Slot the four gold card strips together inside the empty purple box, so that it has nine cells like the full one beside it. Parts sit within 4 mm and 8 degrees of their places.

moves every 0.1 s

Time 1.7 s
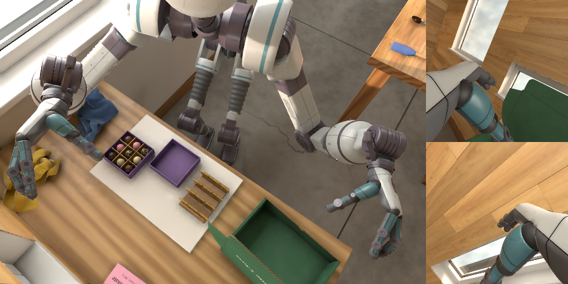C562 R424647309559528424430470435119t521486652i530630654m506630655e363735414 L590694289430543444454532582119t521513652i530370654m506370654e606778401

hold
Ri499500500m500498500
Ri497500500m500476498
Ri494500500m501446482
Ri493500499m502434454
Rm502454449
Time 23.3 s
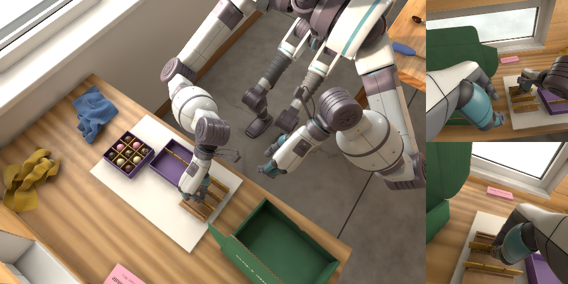C562 R490747326514597480426497433000t522548653i526564655m509554586e467745453 L541704338463591519544499590017t521469653i523416655m509446593e659731342

R493481508e490491503
R488477513500499500500t501510497m500500496 L499500500
R481474520 L495502499
R476476527500499500500i501492497m500500496 L490506497
R470482532500499500500 L481512494
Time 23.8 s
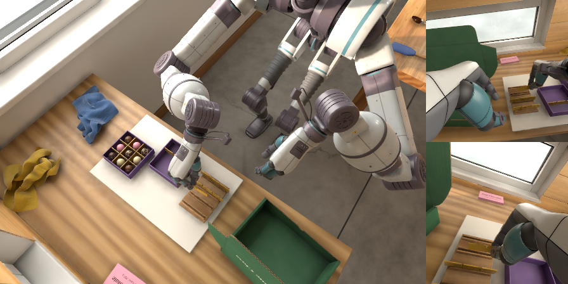C562 R482735335513597479426496433000t521547653i526563655m509554580e460741457 L538705337463591519544499590017t521469653i523416655m509446593e657731342

R468490535m500501498e478497534 L473518492
R467499536501498500500e478499540 L465524490501500501500
R468505535e481502542 L461529488
R472511531501498500500 L459532488
R477512525t502511497i501495498m500501499 L460533488
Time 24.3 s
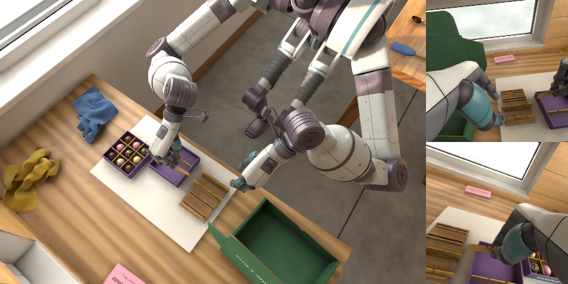C562 R466736352513597480428496431000t521546653i526563654m509555579e451742476 L520719332463591520544498590017t521469653i523416655m509446593e645738343

R485511517 L463535489500500501500
R490508510 L467537490
R496505505500499500500 L473537491
L480533493
R500500500500500500500 L487525496499500501500
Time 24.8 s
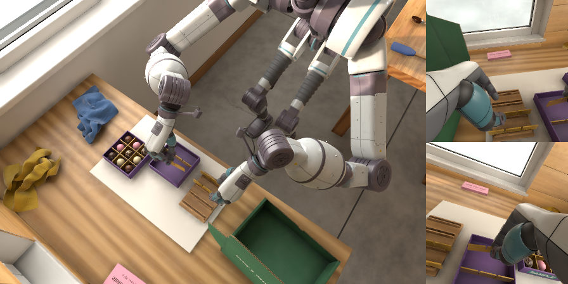C562 R463739356514597480429496430000t522546654i526562654m509556578e449744484 L506736327462590521544498590017t521469653i523416655m509446593e637747347

L493517498
L497509500
hold
hold
hold
R500503499502503501500
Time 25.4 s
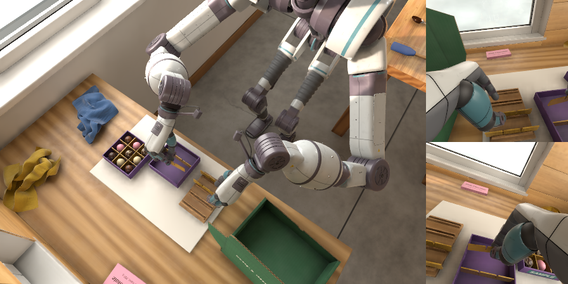C562 R463739356514597480429496430000t522546654i526562654m509556578e449743484 L504740327462590520544499590017t521469653i523416655m509446593e637749349

R500506498503506502500t502512496i500496498
R500508497503506502500
R500507498
R501505499 L500500500
R502503500
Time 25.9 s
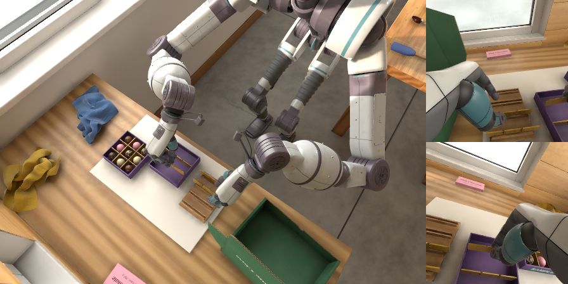C562 R462742355510598483424497435000t522546653i525562654m509556578e450744481 L504740327462590520544499590017t521469653i523416655m509446593e637749349

R501504500499500498500
R499506501497500496500
R498509501
R499509501498500498500
R500510500
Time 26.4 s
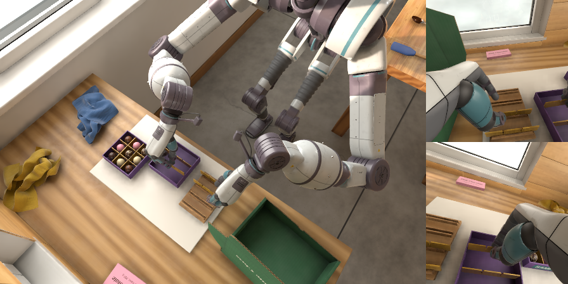C562 R463746356514597480424498435000t522546653i525562654m509556578e452747484 L504740327462590520544499590017t521469653i523416655m509446593e637749349

R500510500
R500510500
R500507500
R500504500t503513497
hold
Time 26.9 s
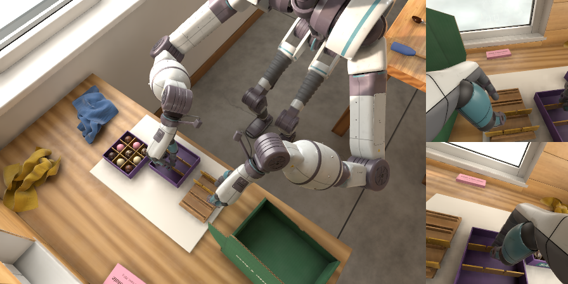C562 R463750356515597480424498435000t522546654i525563654m509556578e453749486 L504740327462590520544499590017t521469653i523416655m509446593e637749349

hold
hold
R500499500501498501500e496494499
R500498500502498502500
hold
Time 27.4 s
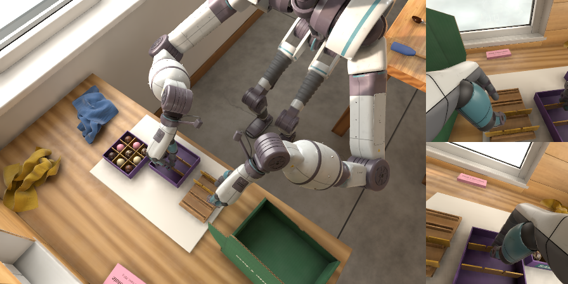C562 R462749356513597482425498434000t522546654i525563654m509556578e451747485 L504740327462590520544499590017t521469653i523416655m509446593e637749349

R500500500501499500500
hold
hold
Rt502510497i500497499 L502506499500499500500t500497500i500503500
Rt501503499i500499500 L503512498t500493500i501506500
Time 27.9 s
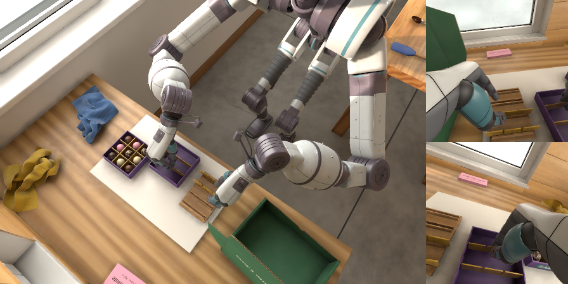C562 R462749356514597482426498433000t522546654i525563655m509556578e451747485 L505741327462590520544499590015t521467653i523417655m509446593e637749349

Rt500499500i500501500 L503517498501499499500i501506500
L503518498501499499500t500495500i501506500
Rt500499500i500501500 L502517499t500496500i500506500
L501514500500499500500t500496500i500506500e506502503
Rt501498500i499506502 L500509500t500496500i501506500
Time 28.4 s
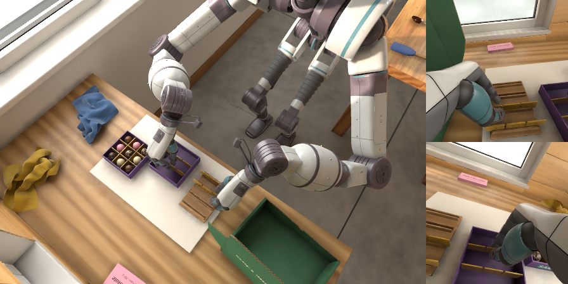C562 R462749356514597482426498433000t521543654i526562654m509556578e451747485 L506749326462590520542498591002t521459653i524427655m509446593e640752351

Rt501496499i498512501m500499504 L500504500t500495500i501506500
Rt500492499i497519501m500498509 Lt500495500i501506500
Rt500494499i498514500m500498509 L500500500t500495500i501506500
Rt500498500i500505500m500498506 Lt500495500
Rt500502500i500498500m500499504 Lt500495500
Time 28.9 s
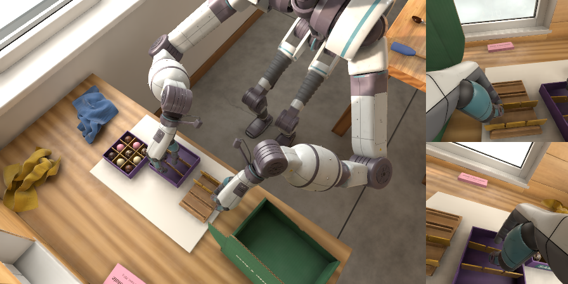C562 R462749356514597482426498433009t522536653i523579656m509553588e451747485 L506750326462590520542498591000t522453654i525435655m509446593e641752352

Rt500503500m500500503 Lt500497499i500504499
Rt500503500m500500503 Lt501494497i501507498m500500497
R500499500t500501500i500501499m500501502 L500499500t501490496i502510497m500501496
R500493500t500496500i500505499m500501502 L499495500m500500496
R500486500499500499500t500493500i499508500 L499488500500500501500t501489497i501510497m500500496
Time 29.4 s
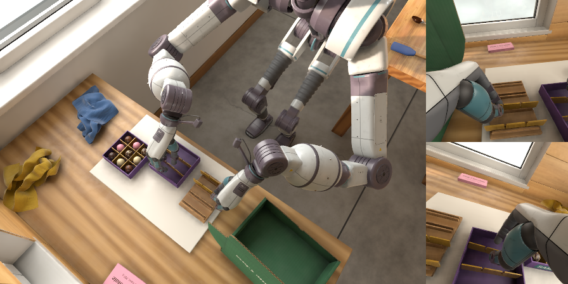C562 R462747356514597482426498433009t522537653i523580655m509554592e451747485 L505748326462590520542498591000t522453653i526436655m509446588e640752351

R499475501496500495500i499506500 L497479501502500504500m500500496
R497467502493500491500 L496471503505500507500m500500496
R495461503488500484500 L493465504510500512500
R494462503484500478500t500499500 L490462505514501518500m500500496
R493467503480500473500e509519521 L486465507517501523500
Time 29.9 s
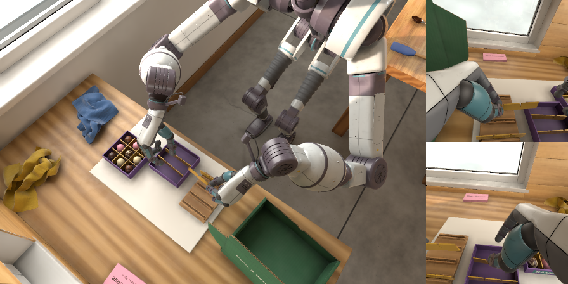C562 R462730356537586465426504433016t521532653i523584655m509554593e451747487 L501732329445577533544493590000t521452653i525436655m509446582e637753352

R494472502478500471500 L484470509519500526500m500500496
R495477502477501469500 L481475510520500528500
R496481501477500469500 L480479511521500528500m500499498
R499485499476500469500 L479485512521500528500
R502488497477501469500 L479489513520500528500
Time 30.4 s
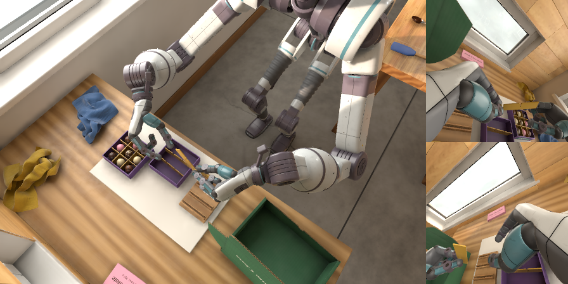C562 R461717355570537439431514429016t521532653i523584655m509554593e463763495 L490718335420529552549484585000t521452653i525436655m509445579e631768366

R505491494480501472500 L481494512518500525500
R507492493483500477500 L484496510515499521500
R508494493487500484500 L488499507511499515500
R507497495492501490500 L491501506507499509500
R504498497 L495500503504500505500
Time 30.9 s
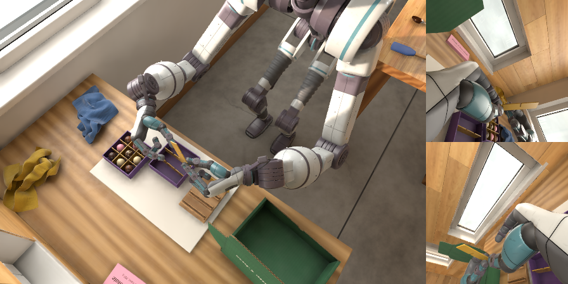C562 R465712353576501435435518426016t521532653i523584655m509554593e480776492 L483715339416495554554482582000t521452653i525436655m509445579e622780383

hold
hold
hold
hold
R507499497499501500500t500502500i500499500
R513498495498502501500t500506500i501496500
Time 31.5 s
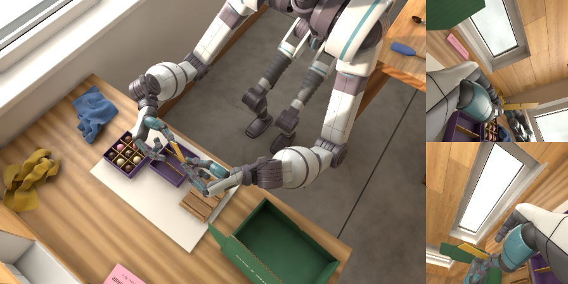C562 R466711352575500434435517426015t522533653i523583655m509554593e481776492 L483715339416494554554481582000t521452653i525436655m509445579e622781385

R518496493498502501500
R518494492499502501500t500505500i501496500
R515494491t500505500i500496500
R511495492t500504500i500496500
R506496495t500505500i500496500
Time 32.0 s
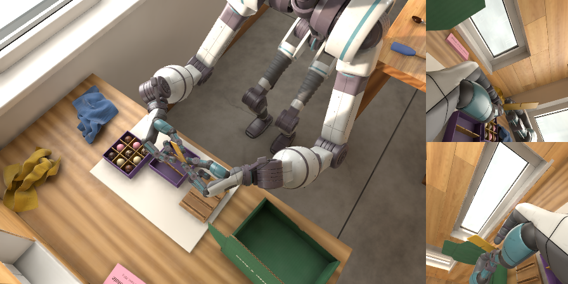C562 R473709348573500432433516427004t522541653i524577655m509554593e485778488 L483715339416494554554481582000t521452653i525436655m509445579e622781385

R504498498t499505500i500496500
Rt499505500i500496500
Rt500505500i501496500
Rt500505500i500495500
Rt500505500i500495500
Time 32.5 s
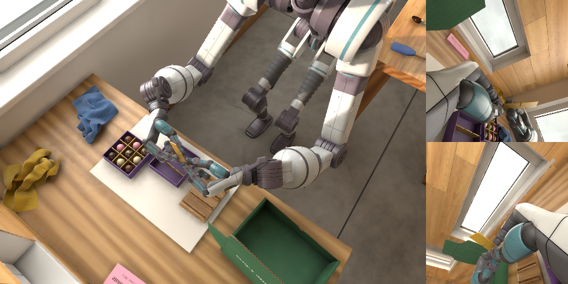C562 R474708347573500432433516427000t521548654i524570655m509554593e485778487 L483715339416494554554481582000t521452653i525436655m509445579e622781385

Rt500500499i500495500
Rt500502499i500496500
R500500499t501506498i501497498m500500499
Rt501510497i501495497m500500497
Rt501512497i501492497m500499496
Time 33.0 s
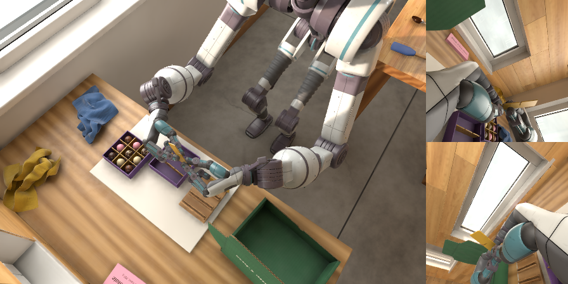C562 R474708347573500432433516427000t521551653i525568655m509554591e485778487 L483715339416494554554481582000t521452653i525435655m509445579e622781384

Rt501510497m500500496
Rm500500496 Lt501495499i501505499
Rm500500496 Lt500501500i500501500
Rm500500496 Li500499500
hold
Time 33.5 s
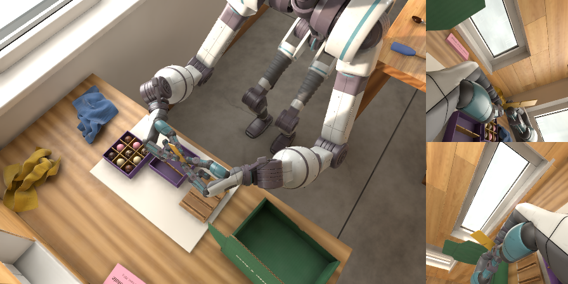C562 R474708347573500432433516427000t521551653i524568655m509554584e485778487 L483715339416494554554481582000t521454653i525434655m509445579e622781384

Rm500500496 Lt500501500i500499500
Li500499500
Rm500501497 Lt500505500i499495500m500500501
Lt500507500i498488500m500501507
Li499492500m500502509
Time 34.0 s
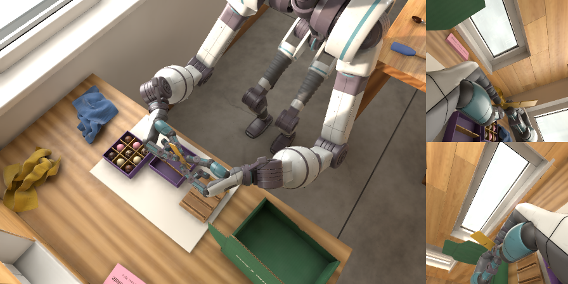C562 R474708347573500432433516427000t521551653i524568655m509555580e485778487 L483715339416494554554481582003t521460653i524426655m509446583e622781384

Rm500501498 Lt500502500m500500508
Lt500499500m500500506
Lm500499504
R499500502500500501500 L503500499
R496500505499499503500 L508501496499500500500m500500502
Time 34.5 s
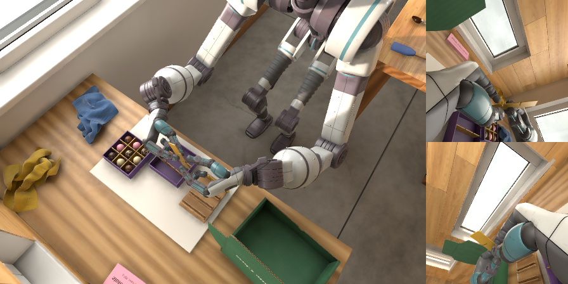C562 R474708348573500432433515427000t521551653i524568655m509556578e485778487 L484716339416494554554481582004t521460653i524424655m509446591e622781384

R492500507499497507500 L515501492498500498500m500500502
R489501509498494513500 L522502488496500495500
R489500510498490520500 L528502487492500490500
R489500510497487527500 L531504488489500484500
R491499509496485531500 L529503490485500480500
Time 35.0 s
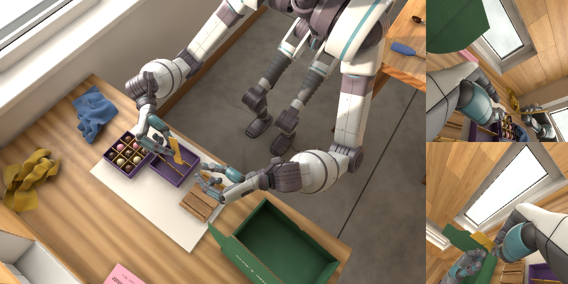C562 R469710353579523443444491418000t521551653i524568655m509556578e473771492 L496718333416515553551483585004t521460653i524424655m509446593e634776377

R492501508496484533500 L525504493483500477500
R494502507496483534500 L521506497482500475500
R495502507496483534500 L518508500481500475500
R497504507496483534500t502508498 L514510503481500475500
R498505507496483535500 L511513504481500475500
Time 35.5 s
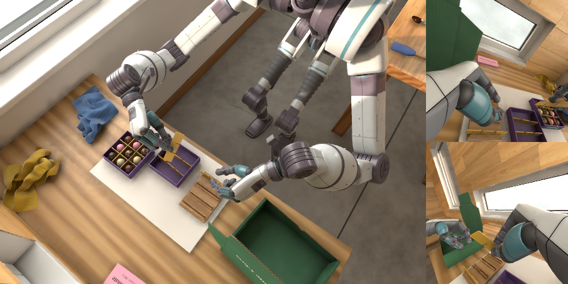C562 R466713357566565462484463409000t521551653i525568655m509556578e458756491 L507724332433563540544491589004t521460653i524424655m509446593e645759359

R499506507496483535500 L509516505482500475500
R500508506496483534500 L507521506483500476500
R501510506496484534500 L505525506486500480500
R502512506496484534500 L503527505489500485500
R503514506496484534500i502490496 L502524504493500490500
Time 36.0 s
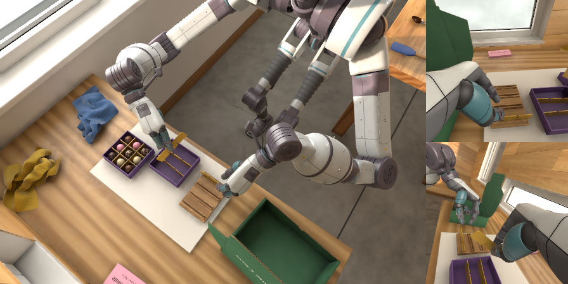C562 R465719361526592470535462414000t521551653i525568655m509556578e449745489 L511736334459589520542499591004t521460653i524424655m509446593e644749349

R504515505496483534500 L501519502496500494500
R504520505497484532500 L501513501
R503525506497486528500
R503531505498489522500
R501532504498493515500
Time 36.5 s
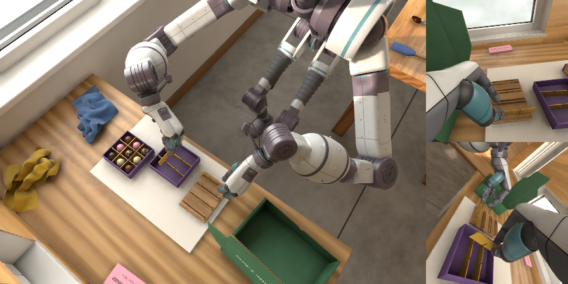C562 R465732363487593466568484428000t521551653i525568655m509556578e446741492 L512741334462591518542499591004t521460653i524424655m509446593e644749350

R500528503499496508500 L499500500
R500522502500498503500
R500513501
R500506500
hold
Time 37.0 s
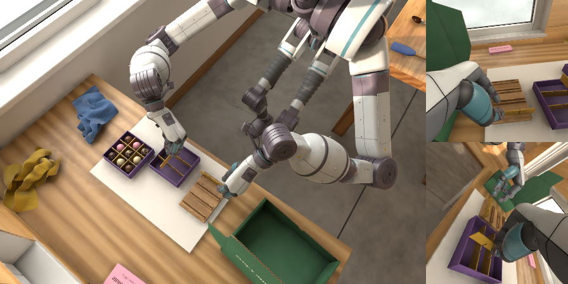C562 R465740364484593466570487430000t521551653i525568655m509556578e447744496 L512741334462591518542499591004t521460653i524424655m509446593e644749350

hold
R495501500496500502500 Lt501502500i500498500
R490503500492500503500 Lt500506500i499495500
R491504501493500502500 Lt500508500i499492500
R496504501
R500505499
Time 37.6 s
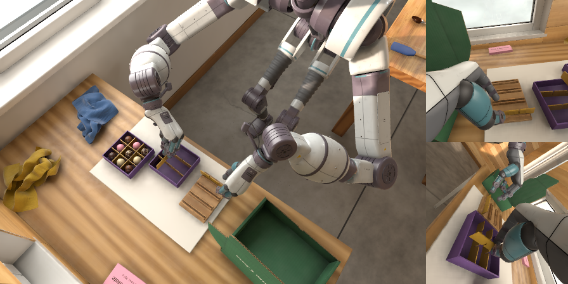C562 R462741364481589459571483431000t521551653i525568655m509556578e448746500 L511741334462591518542499591015t521467654i523417655m509446593e644749350

R501507499
R501505501
R501502502
R501502501502500498500
R500504499504500497500
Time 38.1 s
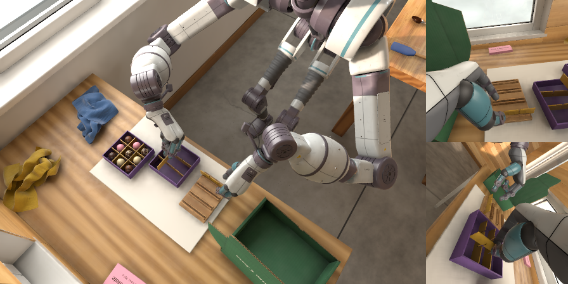C562 R462743364482590459571483431000t521551653i525568655m509556578e448747501 L511741334462591518542499591016t521468653i523416655m509446593e644749350

hold
R499501499502500499500
hold
hold
R500501500
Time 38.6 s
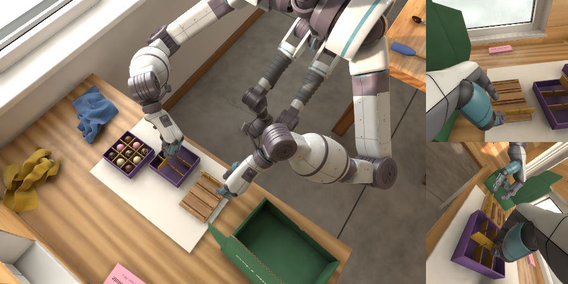C562 R462744364484591463570484431000t521551653i525568655m509556578e448747499 L511741334462591518542499591016t521468653i523416655m509446593e644749350

R500503500500500499500
R500505501
R500506501
R500506501
R500506500
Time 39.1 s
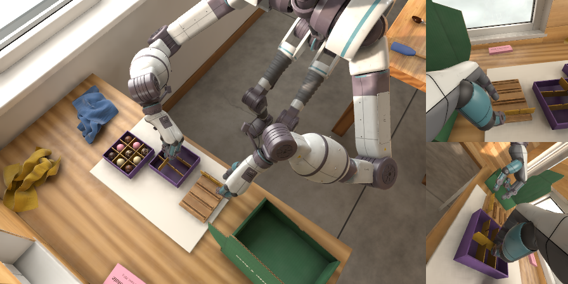C562 R462746364485592463570483431000t521551653i525568655m509556578e449748500 L511741334462591518542499591016t521468653i523416655m509446593e644749350

R500506500
R500506500
R500506500
R500506500
R500506500
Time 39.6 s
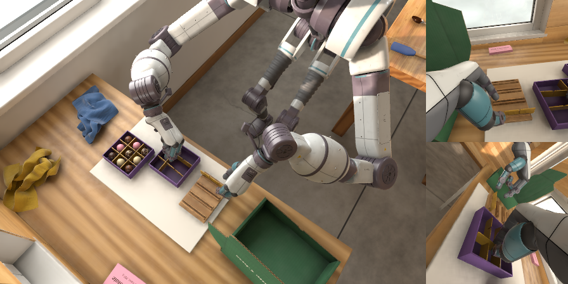C562 R462749364485591462570483431000t521551653i525568655m509556578e449749501 L512741334462591518542499591016t521468653i523416655m509446593e644749350

R500505500
hold
hold
hold
Rt502506498i501493498 L500505500500501500500t500497500i500504500
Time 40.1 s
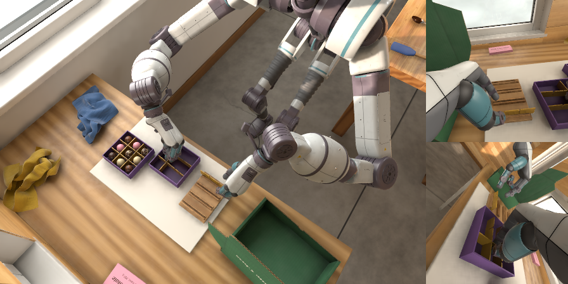C562 R462750364485591462570483431000t521551653i525568655m509556578e450749501 L512741334462591518542499591016t521468653i523416655m509446593e644749350

Rt501502499i500498499 L500511500500501499500t501493500i501507500
Rt500499500i500500499 L500515500t500494500i501507500
Ri500501500 L499516500t500494500i501508500e506502503
Rt500499500 L500515500t500495500i501507500e507502503
Rt500499500i500501500 L500512500t500495500i501507500
